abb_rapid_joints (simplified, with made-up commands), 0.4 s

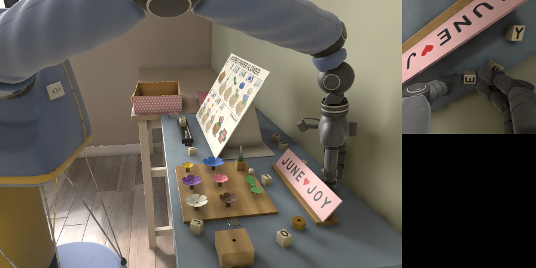R joints 115 30 -123 85 -65 17 82, 930 -225 838, 14 3 -99, 45 89 9, 32, tips 0 -28 177, 15 27 178, -15 26 178. Torso joints 500. Camera 590 -907 1235, -1 93 -38, 100 1 0
MoveAbsJ [114.7,29.5,-122.9,84.5,-65.3,17.0,81.7], v10, fine, tool0;
g_MoveTo 32.0;
Set_thumb [0.0,-28.0,177.1];
Set_index [15.2,26.6,177.8];
Set_middle [-15.2,26.3,178.3];
Set_torso [499.6];

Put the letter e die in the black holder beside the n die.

MoveAbsJ [114.6,29.3,-123.7,84.5,-64.2,17.0,82.0], v20, fine, tool0;
g_MoveTo 32.4;
Set_thumb [0.0,-28.1,177.0];
Set_index [15.2,26.8,177.9];
Set_middle [-15.2,26.0,178.4];
